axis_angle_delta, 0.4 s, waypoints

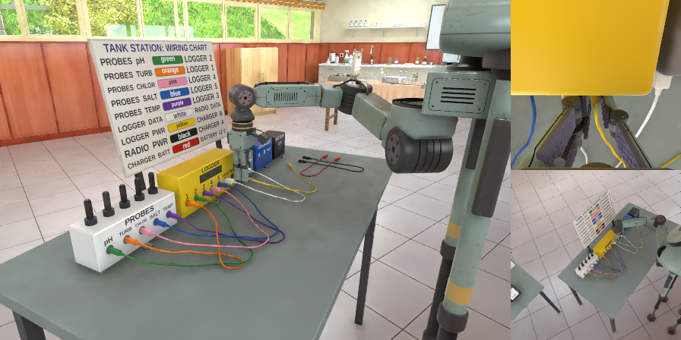R 713 -53 53, 0 0 -100, 0 -100 0, 12. Base. Camera 199 833 436, 44 -83 -34, -88 -47 0

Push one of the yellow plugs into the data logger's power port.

position: 0.3 -0.1 0.0; rotation: -0.01 -1.00 0.03 1.3; gripper: 0.0
base: 0.0 0.0 0.0
